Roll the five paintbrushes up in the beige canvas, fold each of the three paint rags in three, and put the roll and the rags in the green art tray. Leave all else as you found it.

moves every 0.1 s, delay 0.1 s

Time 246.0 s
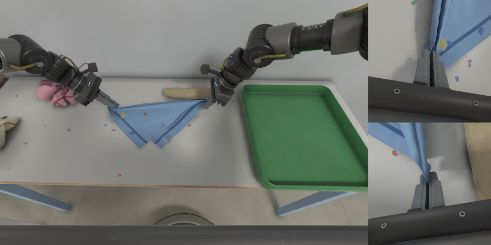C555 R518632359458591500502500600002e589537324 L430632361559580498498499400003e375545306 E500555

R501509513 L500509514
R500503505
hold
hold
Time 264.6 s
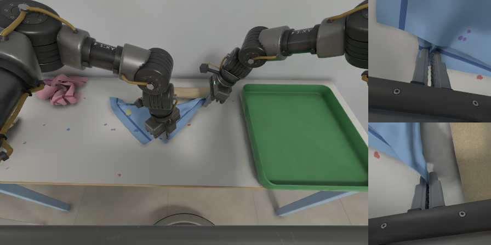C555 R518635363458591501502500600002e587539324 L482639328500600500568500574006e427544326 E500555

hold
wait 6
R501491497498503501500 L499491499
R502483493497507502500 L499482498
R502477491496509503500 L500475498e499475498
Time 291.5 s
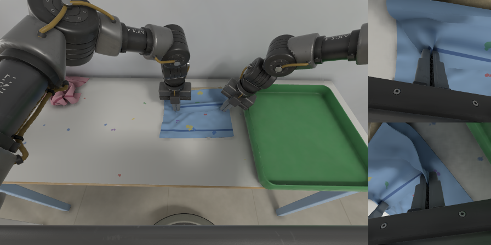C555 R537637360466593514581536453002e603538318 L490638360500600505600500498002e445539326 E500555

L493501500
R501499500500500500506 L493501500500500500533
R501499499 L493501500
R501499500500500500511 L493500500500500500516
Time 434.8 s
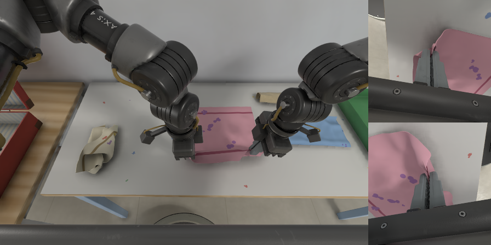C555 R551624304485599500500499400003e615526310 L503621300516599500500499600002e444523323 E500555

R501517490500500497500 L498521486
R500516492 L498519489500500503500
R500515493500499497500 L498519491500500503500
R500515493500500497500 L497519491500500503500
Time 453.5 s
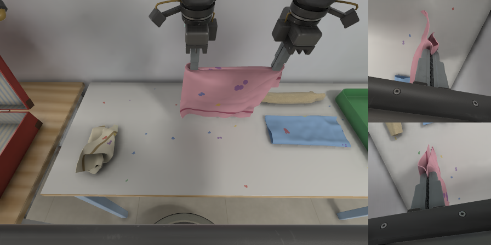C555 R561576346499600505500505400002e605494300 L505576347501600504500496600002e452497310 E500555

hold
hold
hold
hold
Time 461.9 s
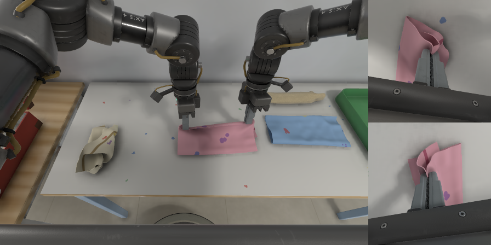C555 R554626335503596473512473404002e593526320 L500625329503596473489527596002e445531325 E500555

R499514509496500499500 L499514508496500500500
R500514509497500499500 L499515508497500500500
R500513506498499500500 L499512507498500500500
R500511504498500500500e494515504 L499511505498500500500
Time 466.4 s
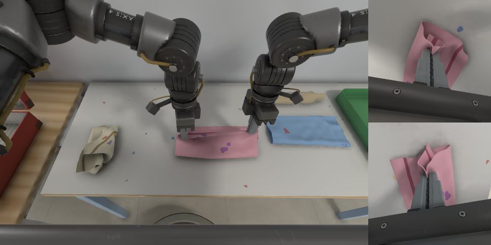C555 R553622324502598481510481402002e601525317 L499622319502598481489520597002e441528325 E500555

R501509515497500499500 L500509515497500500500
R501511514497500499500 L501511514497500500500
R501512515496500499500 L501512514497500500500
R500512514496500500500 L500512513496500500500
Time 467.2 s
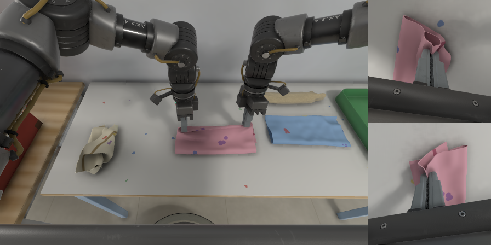C555 R553630335503596471510471405002e592532322 L499630329503595470490530595002e446535325 E500555

R500511508497500500500 L500511508497500500500
R502510507497500500500 L500509507497500500500
R501508507 L500508507498500500500
R501506506498500499500 L500507505498500500500
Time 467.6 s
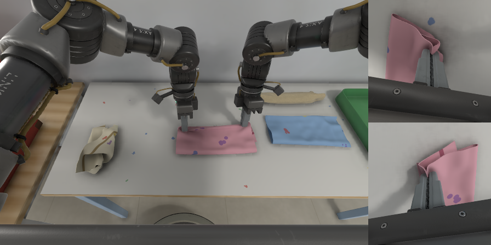C555 R553634338503594467510467406002e588535324 L499634333503594467490533594002e450539325 E500555

R500503503 L500504503
hold
hold
hold
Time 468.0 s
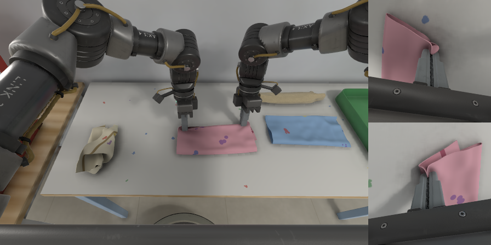C555 R553636339504594466510465407002e586536324 L499636334504594465490535593002e451540325 E500555

hold
hold
R500501501 L500501501499500500500
R500502502498500500500 L500502502498500500500
R499503502497500500500 L500503502498500500500
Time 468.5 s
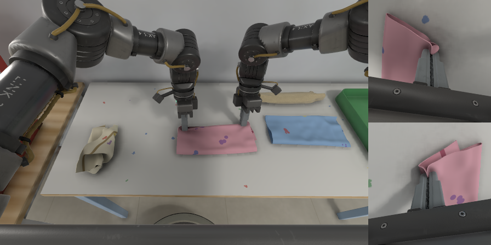C555 R553636340504594466510466407002e586537324 L499636334504594465490535593002e451541325 E500555

R499503502497500500510 L500503502498500500510
R499502502499499500505 L500502502498500500505
R500500502499499500505 L500500502499500500508
R500499503500500500497 L500499502
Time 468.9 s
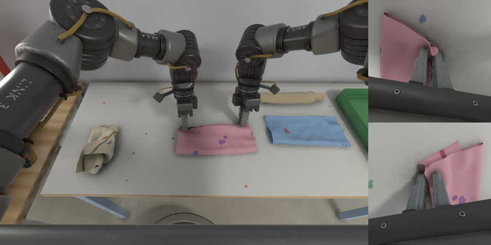C555 R553637340504593463510463408008e583538325 L499637335504593462490538592009e453542325 E500555

R500499503500500499511 L500499503500500500511
R500500502 L499500503
R500500502500500500512 L500500503500500500505
R500500502 L500500502
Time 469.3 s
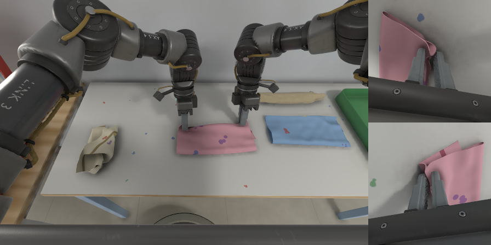C555 R553636341505593463510462408008e582538325 L499636336504592462490538592015e454542325 E500555

R499499502 L500499502
hold
hold
R500500500
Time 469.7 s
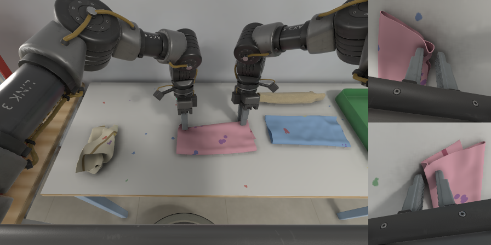C555 R553636342504593463510462408020e582538325 L499636337504592462490538592020e454542324 E500555

hold
hold
R500499506506500500504 L500499506506500500504
R499496511511500501507 L499496511512500501507
R499489510514500501500 L499489510515500501500
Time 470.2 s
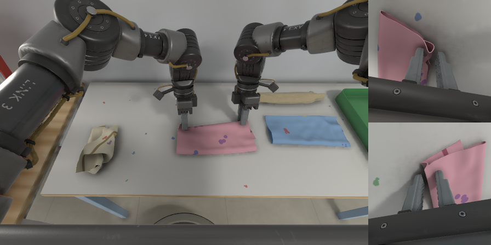C555 R553636343504593465510464407020e582538325 L499636337504593464490536593020e454541324 E500555

R499482504514500502503 L499483504514500501503
R500478502514500502500 L500479501513500501500
R499478501512500502500 L497478500512500501500
R494478498509501502500 L488477498509501500500
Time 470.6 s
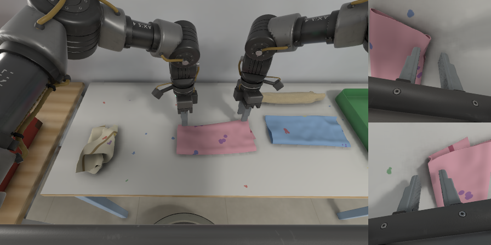C555 R553630346502599485511485402030e594530321 L499630340502599485489516598030e447532325 E500555

R489477495505502503503 L476477496505502499503e470475498
R485476493503503504500 L468477495503503499500
R485476493502503505500e508485493 L466477494502503498500
R486477492502503505500 L467477493502502498500
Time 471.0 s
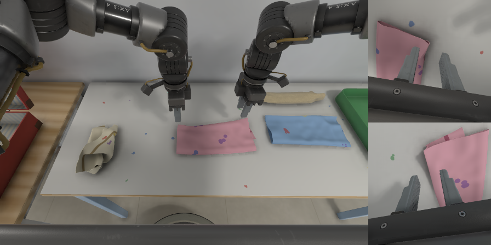C555 R549621344497600492508493401033e598524318 L490621339503600492492508599033e434523323 E500555

R486477493502503505504 L468476493502502498503
R485477493502502504500 L468476493502503498500
R486476493502502504500 L467476494502503498500
R485477493502503504500 L467477494502502498500
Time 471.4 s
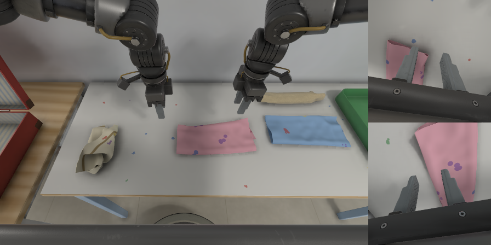C555 R543612341491599496505496400037e600519316 L477611336506600496496505600036e418516320 E500555

R486477493502503505503 L468477494502502498504
R486477493502503505500 L468477494502502499500e464481482
R487478493502502504500 L470478494502503499500
R491485495 L480485495
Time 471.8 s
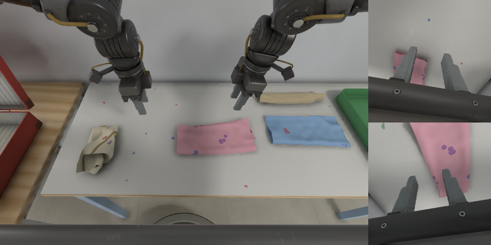C555 R538604339485599499502499400040e602516314 L466604334508600498498502600040e407511315 E500555

R496493498500501501500
L499500500500500500500
R501501501500500501500
hold
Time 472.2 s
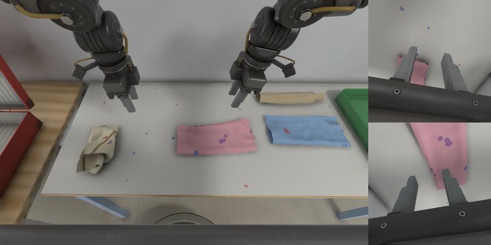C555 R536600338484599500500500400040e602515313 L461600333509600499500501600040e401508312 E500555

hold
hold
hold
B500500509
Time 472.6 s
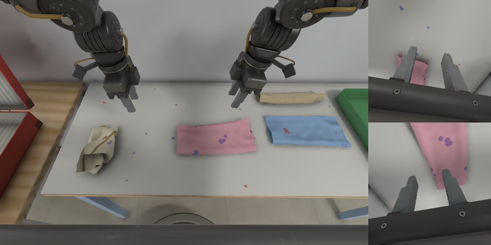C555 R536600337483599500501500400040e602515313 L461600333509600500500500600040e401508312 E500555

B500500525
R499500500 B500500544
L497500499 B500500558
R497500501 L496500500 B500500567
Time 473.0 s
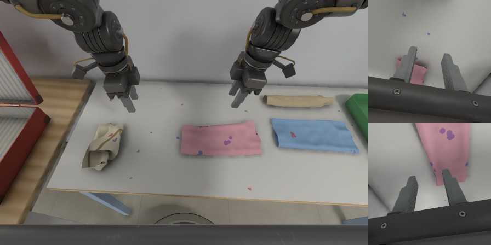C555 R536600338483598500501500400040e599515316 L460600333508600500500500600040e398508309 E500555

R498500500 B500500569
B500500567
B500500560
B500500546
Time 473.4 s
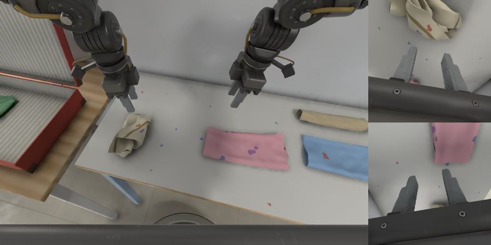C555 R536600338483599500501500400040e600515315 L460600333509600500500500600040e399508310 E500555

B500500530
R502499500 L502500500
R503500500
R503500500 L503499500
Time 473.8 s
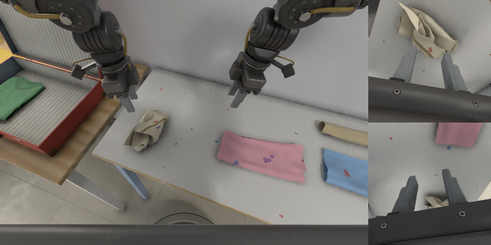C555 R536600338483599500501500400040e602515313 L461600333509600500500500600040e401508312 E500555

hold
hold
hold
hold
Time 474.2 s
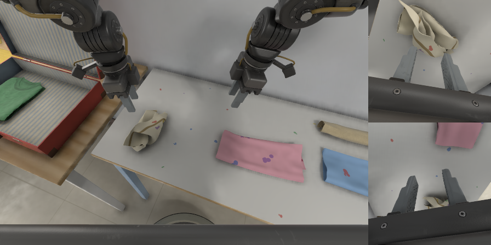C555 R536600338483599500501500400040e602515313 L461600333509600500500500600040e401508312 E500555

hold
R489504502501493499500 L498502497497494499500
R478507504501487498500 L494505494494487497500
R470509506501482498500 L491507492493483496500
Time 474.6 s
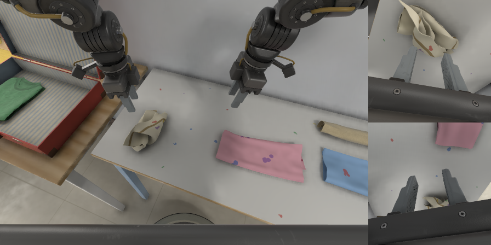C555 R533601338483599500506501400040e597515315 L460600332509600498495503600040e398510312 E500555

R469509506501482498500 L491507492493482496500
R471509506502482498500 L493506491493483497500
R472510505502482498500 L495505491492483497500
R472509506502482498500 L494506491492483496500
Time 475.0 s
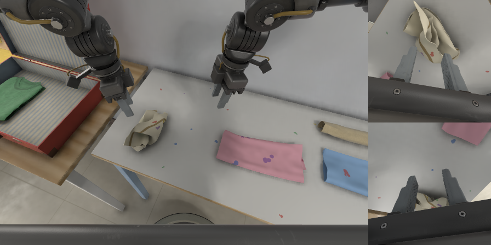C555 R522604340487599498530502405040e584516320 L457603329515598491472513595040e392515310 E500555

R471509506502483498500 L493506492492483496500
R470509506502483498500e462499505 L492506492493483496500
R471509506502482498497 L493506493493483497500
R472509506502482498500 L494506493493483497500
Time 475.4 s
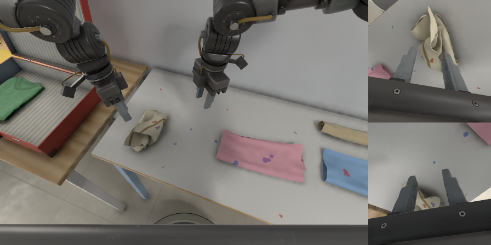C555 R511608342490599497552502414040e569517322 L455605326523596486452524584040e385520308 E500555

R471509506502482498500 L494506492492483496500e482511491
R471509506502483498500 L494506492492483496500
R471509506502483498500 L493505492493483496500
R471509506502482498500 L493505492493483497500
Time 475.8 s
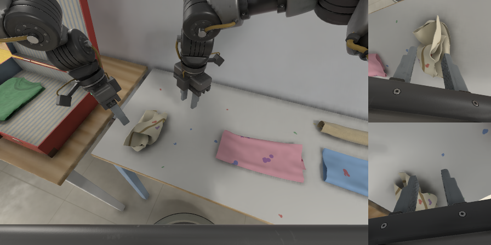C555 R499612345494600497571502429037e554518322 L452607323532593482436535568040e377524304 E500555

R471509506502482498500 L493505493493483497500
R471509506502482498500 L494506494492483496500
R471509506502483498500 L494506493492483496500
R471509507502483498500 L493506493492483496500
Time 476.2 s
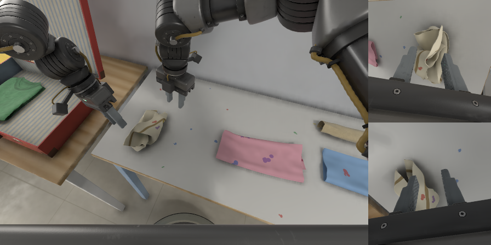C555 R489615347497600498584502446037e543521321 L450609321539590482425543551040e372529301 E500555

R472508506502483498500 L494505493493484497500
R482505504501489499500 L496503496496489498500
R493502501501495499500
hold
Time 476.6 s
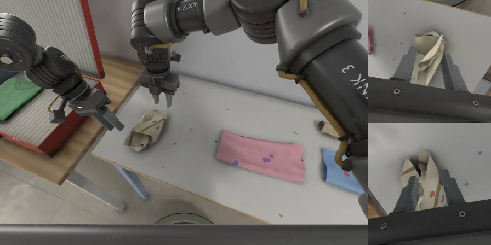C555 R479618349500600499594500465037e529524317 L448611318547587483419550530040e366534296 E500555

hold
hold
R500504501500500500497 L500504499506503499496
R501509501500500500494 L500508498512506498500
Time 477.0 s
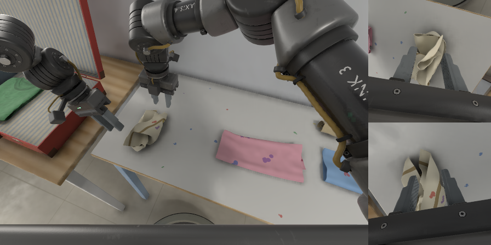C555 R479618349500600500594500466037e528524317 L448611318547587483419550530040e365534295 E500555

R503512501 L501511496516507497495e489506489
R503512501e504514505 L501510497516507497495
R502511501e504512504 L501510497516507497494
R502512501500500500496 L501510497516507498494
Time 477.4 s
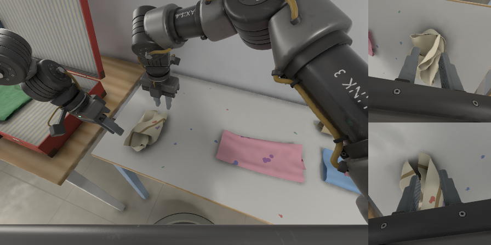C555 R480622350500600500594500466031e529527318 L448615317548587495423545545031e362536292 E500555

R503511502500500500500 L501510496516507498500
R502512501 L502509497515507497500
R502513501e503516504 L505511498510505498500
R501515500 L507513501
